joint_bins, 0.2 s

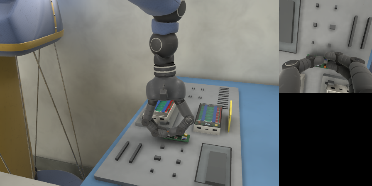R joints 101 47 -125 113 -65 -11 -25, 690 -337 30, 9 -10 -99, -100 3 -9, 3, tips 0 -15 159, 15 7 159, -15 14 161. Torso joints 730. Base. Camera 738 -1049 433, -17 92 -36, 98 18 0

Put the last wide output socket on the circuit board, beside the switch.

127 130 130 124 130 137 122 0 128 127 129 128 128 128 128 130 128 128 128 128 128
